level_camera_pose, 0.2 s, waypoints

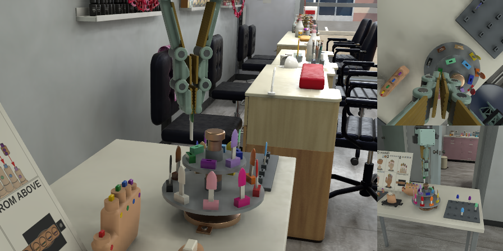R 5 156 694, 1 100 0, 94 -1 33, 2. Camera 1215, 0 28 96, 100 -2 0
R501539424501600500594499533002

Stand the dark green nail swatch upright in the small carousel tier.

R501542424500600500597500525000
